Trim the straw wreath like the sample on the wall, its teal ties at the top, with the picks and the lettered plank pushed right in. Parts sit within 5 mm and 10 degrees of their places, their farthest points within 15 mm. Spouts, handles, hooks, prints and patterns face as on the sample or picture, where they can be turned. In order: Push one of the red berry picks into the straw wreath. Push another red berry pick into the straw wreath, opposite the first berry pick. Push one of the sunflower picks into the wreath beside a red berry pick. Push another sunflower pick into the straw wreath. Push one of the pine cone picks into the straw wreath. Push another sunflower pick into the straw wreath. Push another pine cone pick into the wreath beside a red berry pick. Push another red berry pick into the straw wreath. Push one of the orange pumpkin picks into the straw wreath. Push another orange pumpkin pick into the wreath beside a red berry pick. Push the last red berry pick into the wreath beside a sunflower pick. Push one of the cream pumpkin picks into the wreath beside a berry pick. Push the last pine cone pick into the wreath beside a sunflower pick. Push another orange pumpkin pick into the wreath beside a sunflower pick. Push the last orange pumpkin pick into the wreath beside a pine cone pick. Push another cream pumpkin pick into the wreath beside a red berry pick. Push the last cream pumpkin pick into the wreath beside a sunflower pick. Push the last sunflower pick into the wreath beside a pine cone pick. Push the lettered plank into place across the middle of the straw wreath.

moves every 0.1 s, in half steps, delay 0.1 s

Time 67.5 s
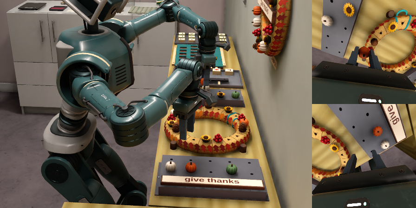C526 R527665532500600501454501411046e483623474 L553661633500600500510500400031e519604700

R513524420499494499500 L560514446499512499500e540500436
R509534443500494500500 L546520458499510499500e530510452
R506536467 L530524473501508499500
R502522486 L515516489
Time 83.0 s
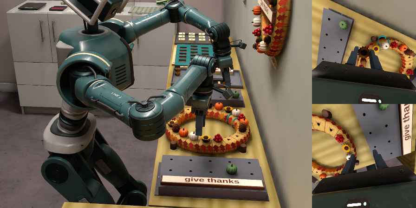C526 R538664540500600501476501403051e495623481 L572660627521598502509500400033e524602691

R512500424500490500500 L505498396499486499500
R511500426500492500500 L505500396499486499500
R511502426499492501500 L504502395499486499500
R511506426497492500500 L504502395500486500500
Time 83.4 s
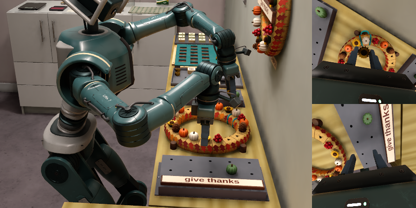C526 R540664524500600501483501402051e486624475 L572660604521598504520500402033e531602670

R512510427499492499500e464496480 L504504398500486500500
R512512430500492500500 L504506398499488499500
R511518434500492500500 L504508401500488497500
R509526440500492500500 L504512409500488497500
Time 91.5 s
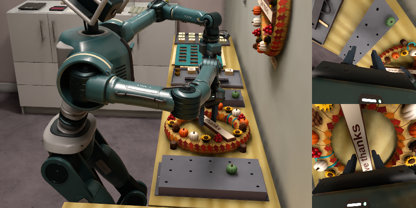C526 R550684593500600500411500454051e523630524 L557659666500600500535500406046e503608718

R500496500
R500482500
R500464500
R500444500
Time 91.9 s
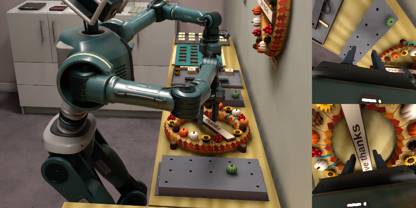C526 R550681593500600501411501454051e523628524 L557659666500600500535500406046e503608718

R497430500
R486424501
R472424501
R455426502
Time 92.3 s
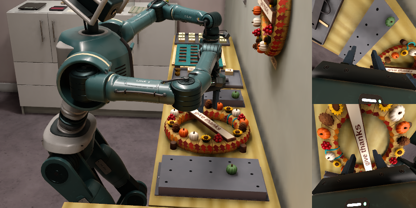C526 R549668593500600501411501453051e524622524 L557659666500600500535500406046e503608718

R439430504e494448495
R434438504e491440495
R434444504e490446496
R442458504e493466499
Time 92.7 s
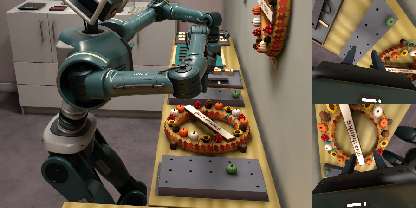C526 R535651595501600501411501454051e522609522 L557659666500600500535500406046e503607718

R455470502e496480502
R475484501e499492501
hold
hold
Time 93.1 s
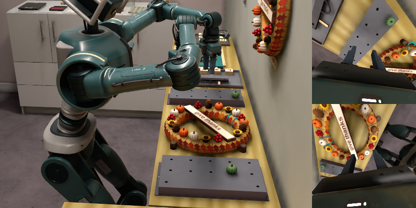C526 R527646595500600501411501454051e521606522 L557659666500600500535500406046e503607718

hold
hold
hold
hold
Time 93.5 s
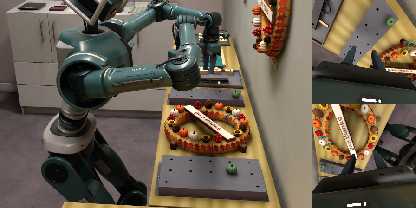C526 R527646595500600501411501454051e521606522 L557659666500600500535500406046e503607718

hold
hold
hold
hold
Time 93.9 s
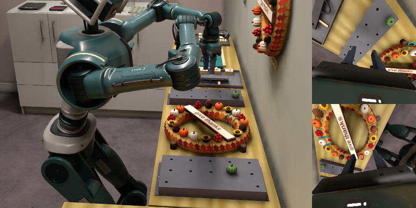C526 R527646595500600501411500454051e521606522 L557659666500600500535500406046e503607718

hold
hold
hold
hold
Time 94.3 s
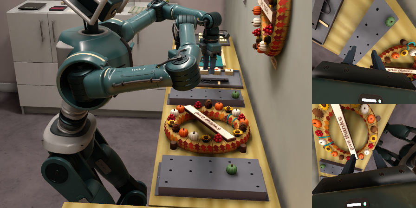C526 R527646595500600501411500454051e521606522 L557659666500600500535500406046e503607718

done
